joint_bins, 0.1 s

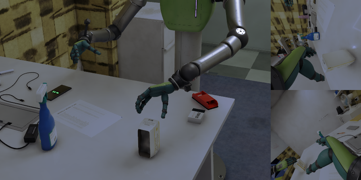R joints -7 37 15 108 87 -29 31, 549 -344 277, 53 83 -19, 85 -51 15, 96, tips 15 -12 123, 21 106 124, 4 106 125, -13 107 122, -28 104 102. L joints 67 17 -73 48 105 -29 -109, 794 46 171, 78 -8 -62, 8 100 -2, 87, tips 15 4 124, 21 -98 125, 4 -97 125, -12 -98 122, -28 -98 105. Camera 2075 488 984, -82 -33 -46, -35 94 -4

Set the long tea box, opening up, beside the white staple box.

128 128 128 128 128 128 128 255 128 128 128 128 128 128 128 128 128 128 128 128 128 128 128 128 128 128 128 128 128 127 230 128 128 128 128 128 128 128 128 128 128 128 128 128 128 128
